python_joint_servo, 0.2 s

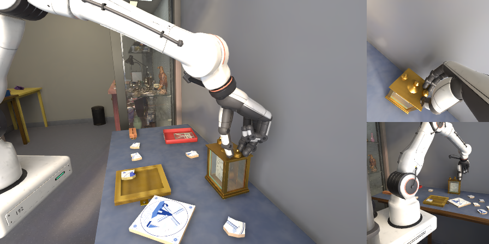R joints 0 29 85 17 42 -56, 764 74 155, -1 0 -100, 89 45 -1, 26, tips 21 43 177, 34 90 178, 9 90 178, -14 57 92, -30 55 84. Torso joints 508. Base. Camera 627 -439 398, -4 95 -30, 100 4 -1
arm.servo_j([0.008, 0.500, 1.488, 0.296, 0.729, -0.982])
arm.gripper.move(0.026)
arm.move_thumb(0.021, 0.043, 0.177)
arm.move_index(0.034, 0.090, 0.178)
arm.move_middle(0.009, 0.090, 0.178)
arm.move_ring(-0.014, 0.057, 0.092)
arm.move_little(-0.030, 0.055, 0.084)
torso.move(0.508)
base.move(0.000, 0.000, 0.000)

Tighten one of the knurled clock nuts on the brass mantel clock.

arm.servo_j([0.013, 0.501, 1.489, 0.315, 0.732, -1.000])
arm.move_index(0.034, 0.089, 0.178)
arm.move_ring(-0.014, 0.057, 0.094)
arm.move_little(-0.029, 0.055, 0.084)
